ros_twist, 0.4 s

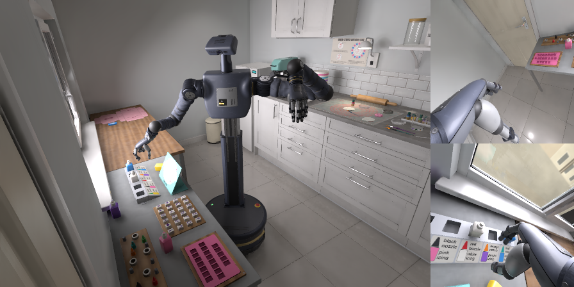R 273 -532 151, -1 0 -100, 18 -98 0, 49, tips 15 15 125, 24 79 126, 6 78 125, -10 40 66, -22 39 59. L 466 324 474, 0 0 -100, -100 0 0, 96, tips 15 12 123, 21 -106 124, 4 -106 125, -13 -107 122, -28 -104 102. Base. Camera 1537 117 860, -89 -13 -44, -11 99 -7

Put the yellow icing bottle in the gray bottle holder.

right_twist: {linear: {x: -0.044, y: 0.025, z: 0.010}, angular: {x: 0.01, y: 0.00, z: 0.70}}
right_gripper: {position: 0.058}
right_thumb: {thumb_x: 0.000, thumb_y: 0.000, thumb_z: 0.000}
right_index: {index_x: 0.000, index_y: 0.000, index_z: 0.000}
right_middle: {middle_x: 0.000, middle_y: 0.003, middle_z: -0.001}
right_ring: {ring_x: 0.000, ring_y: 0.000, ring_z: 0.000}
right_little: {little_x: 0.000, little_y: 0.000, little_z: 0.000}
left_twist: {linear: {x: 0.000, y: 0.000, z: 0.000}, angular: {x: 0.00, y: 0.00, z: 0.00}}
left_gripper: {position: 0.096}
left_thumb: {thumb_x: 0.000, thumb_y: 0.000, thumb_z: 0.000}
left_index: {index_x: 0.000, index_y: 0.000, index_z: 0.000}
left_middle: {middle_x: 0.000, middle_y: 0.000, middle_z: 0.000}
left_ring: {ring_x: 0.000, ring_y: 0.000, ring_z: 0.000}
left_little: {little_x: 0.000, little_y: 0.000, little_z: 0.000}
cmd_vel: {linear: {x: 0.000, y: 0.000}, angular: {z: 0.000}}
